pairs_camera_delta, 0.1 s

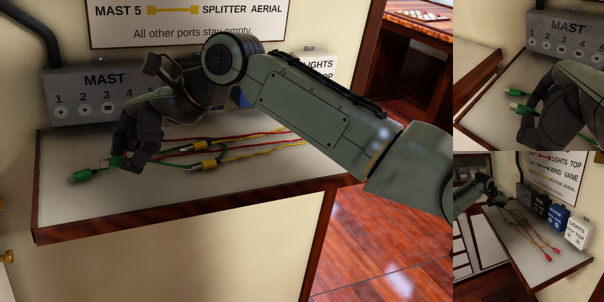R -173 26 644, -46 88 11, -51 -37 78, 3, tips 22 40 128, 24 69 131, 8 54 75, -14 52 67. Camera 415, 6 -85 -52

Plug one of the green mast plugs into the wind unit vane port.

position x=+15 y=-18 z=+4 rotation rx=-7.3 ry=+4.1 rz=+3.9 grip=-3 thumb thumb_x=+1 thumb_y=+7 thumb_z=-2 index index_x=+1 index_y=-6 index_z=-3 middle middle_x=+0 middle_y=+0 middle_z=+0 ring ring_x=+0 ring_y=+0 ring_z=+0
